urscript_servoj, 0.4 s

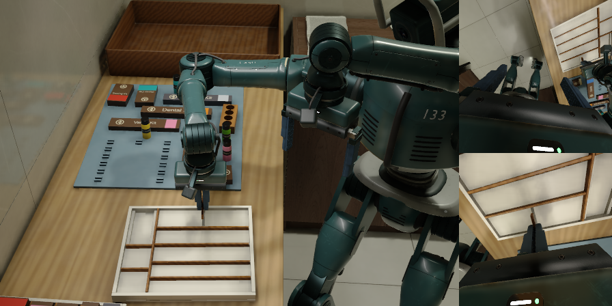R joints 82 65 -80 110 -91 100 7, 406 -322 66, -9 -6 -99, 60 -80 0, 4. L joints 140 -1 -109 64 -38 98 -120, 414 -44 348, 0 0 -100, 0 -100 0, 110. Torso joints 374. Base. Camera 1110 297 956, -62 -48 -62, -61 80 0
servoj([1.4319, 1.1409, -1.3891, 1.9182, -1.5882, 1.7538, 0.1249]) # right
rq_move(246) # right
servoj([2.4399, -0.0173, -1.9078, 1.1182, -0.6565, 1.7019, -2.0974]) # left
rq_move(0) # left
set_torso([0.374])
set_base([0.000, 0.000, 0.0000])

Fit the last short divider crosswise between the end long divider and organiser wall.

servoj([1.4145, 1.1365, -1.3972, 1.9176, -1.6051, 1.7322, 0.1244]) # right
rq_move(255) # right
